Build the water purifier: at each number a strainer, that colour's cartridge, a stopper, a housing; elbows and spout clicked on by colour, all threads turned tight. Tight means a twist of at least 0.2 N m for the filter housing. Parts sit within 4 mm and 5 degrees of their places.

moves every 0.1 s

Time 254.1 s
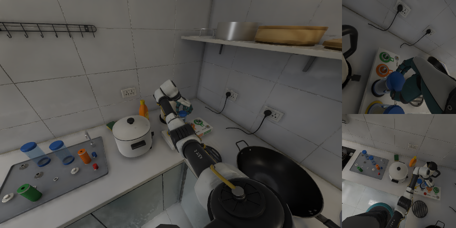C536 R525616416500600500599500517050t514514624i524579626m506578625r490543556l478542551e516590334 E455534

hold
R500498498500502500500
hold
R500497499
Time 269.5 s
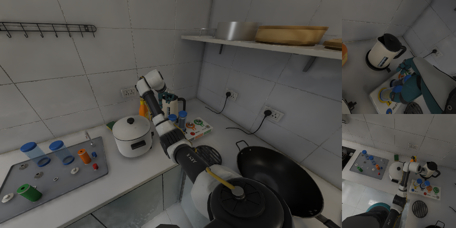C536 R493598413500600500551500586058t514510624i524583625m506583625r490540566l478539559e506593329 E455534

hold
hold
B500500503
B502502510
R500498498 B504506521
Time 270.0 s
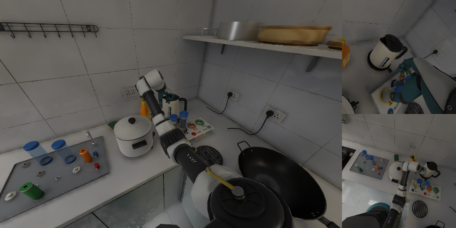C536 R493598413500600500552500586058t514510624i524583625m506583625r490540566l478539559e506593329 E455534

B507509533
B508512544
B510514554
B511517563
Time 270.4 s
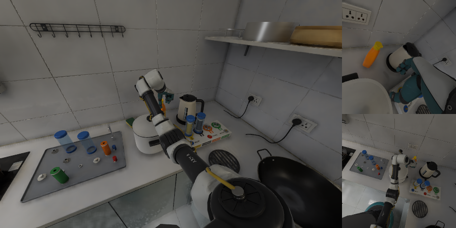C536 R493598413500600500552500586058t514510624i524583625m506583625r490540566l478539559e505593329 E455534

B513518569
B513520574
B514521579
B514522581
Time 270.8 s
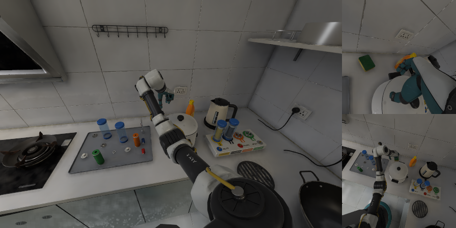C536 R493598413500600500552500586058t514510624i524583625m506583625r490540566l478539559e510593329 E455534

B515522581
B514522580
B514521578
B513519573
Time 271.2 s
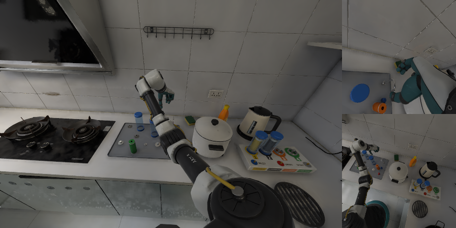C536 R494598413500600500552500586058t514510624i524583625m506583625r490540566l478539559e510593329 E455534

B512518568
B510516560
B509513551
B508510541
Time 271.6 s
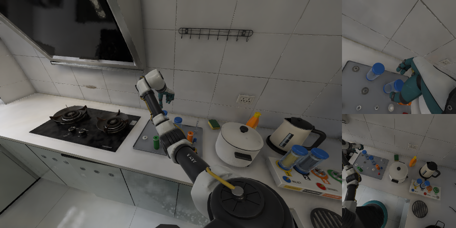C536 R494598413500600500552500586058t514510624i524583625m506583625r490540566l478539559e509593329 E455534

B506508529
B503505518
hold
hold
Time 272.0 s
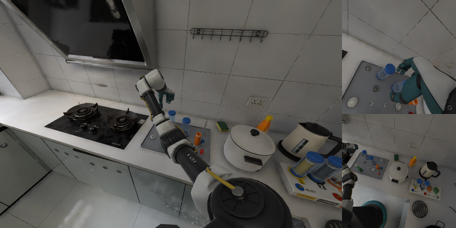C536 R494598413500600500552500586058t514510624i524583625m506583625r490540566l478539559e507593330 E455534

hold
hold
hold
hold
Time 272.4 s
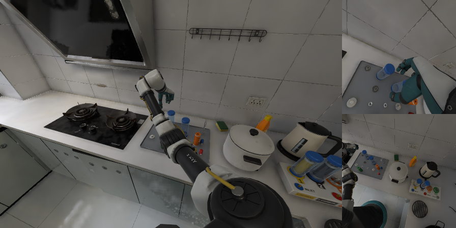C536 R493598413500600500552500586058t514510624i524583625m506583625r490540566l478539559e506593329 E455534

hold
hold
hold
hold
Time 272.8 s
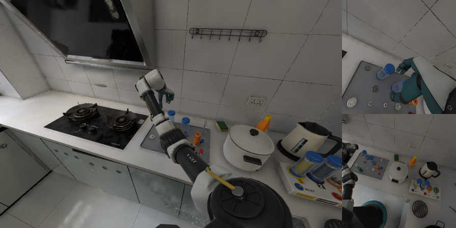C536 R494598413500600500552500586058t514510624i524583625m506583625r490540566l478539559e506593329 E455534

hold
R501511498t501508500i500493500m500493500
R502525499t501513500i500488500m500488500
R503541499i500488500m500488500
R503550500500501500500t500510500i500489500m500489500
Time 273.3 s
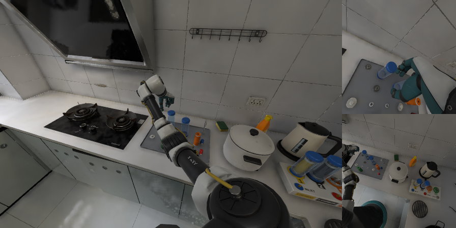C536 R494606414500600500552500586038t515521624i524573625m506573625r490540566l478539559e509598328 E455534

R503556500t500502500i500495500m500495500
R504557500t500502500i500496500m500496500
R504556499t500503500
R504556499501501500500
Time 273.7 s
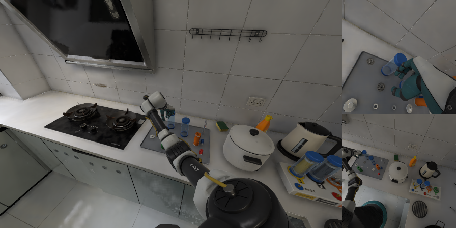C536 R496628414500600499552500585028t515524624i524567625m506567625r490540566l478539559e513607323 E455534

R503557499t500504499i499497499m500497499r500500499
R504555500t499500500i500499500m500499500r500499500
R503545500t499500500m500501500
R503533499500501501500t500500501
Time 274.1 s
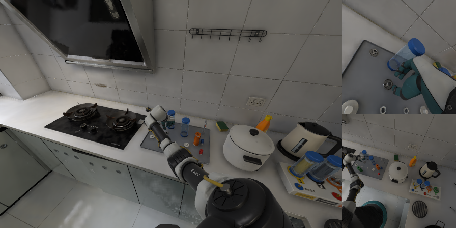C536 R497648414500600500553500585023t515527624i524565625m506565625r490540566l478539559e515612319 E455534

R501517499m500501500
Rr500501500
hold
hold
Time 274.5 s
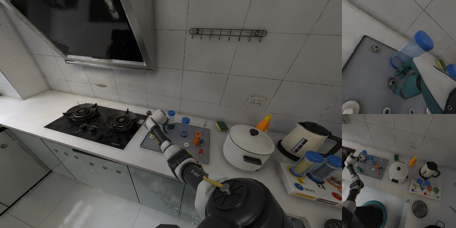C536 R497655414500600500554500584024t515528625i524566625m506567625r490540566l479539559e515612318 E455534

R500498498
R500499498
R500503498
R500508499
R500513499
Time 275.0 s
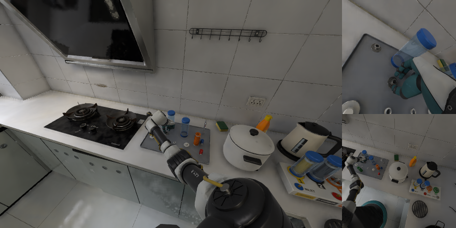C536 R497657414500600500554501584024t515528625i524566625m506567625r490540566l479539559e514613318 E455534

R499513499
R500508498
R500503498
hold
hold
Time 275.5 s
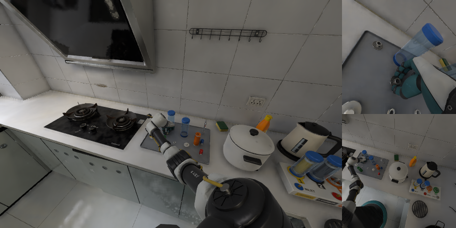C536 R497661415500600500554500584023t515528625i524566625m506566625r490540566l479539559e514613318 E455534

Rt500506500i500495500m500496501
hold
Rt500506500i500495500m500496501
Rt500501500i500499500m500495500
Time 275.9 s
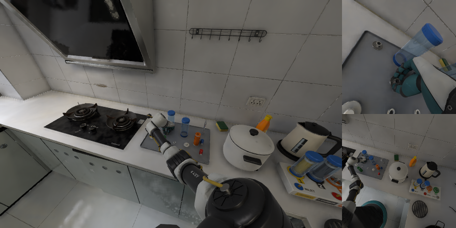C536 R497661415500600500554500584016t515531625i524562626m506562625r490540566l479539559e514613318 E455534

Rm500495500
Rm500495500
Rt500507498i499497499m500500499
Rt501514496i499494499m500498499r500500498l500501499
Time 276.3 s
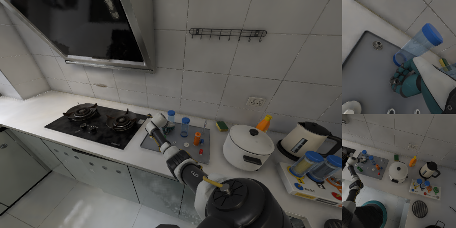C536 R497661415500600500554500584014t515531625i524562626m506559625r490540566l479539559e514613318 E455534

Rt501520493i499491497m500496497r500500497l501501497
Rt501520493i498490497m500493497
R500499499r500500497
Rr500500497l500500498
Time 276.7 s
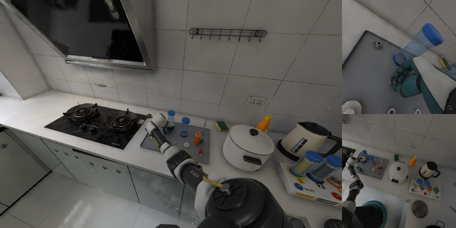C536 R497661415500600500554500584014t515532625i524563626m507559624r490540562l479540556e514613318 E455534

R500497499l500500498
R500490498r500500497l500500498
R501480498r500500497l500501498
R501469499
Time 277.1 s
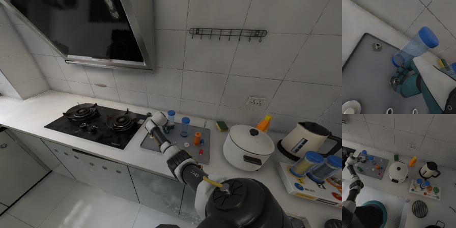C536 R497657414500600500554500584013t514533624i524563626m507559624r491540559l479540553e514613318 E455534

R501462499r499501497l500501498
R500452499
R500443498
R501437499r500501499l500501499
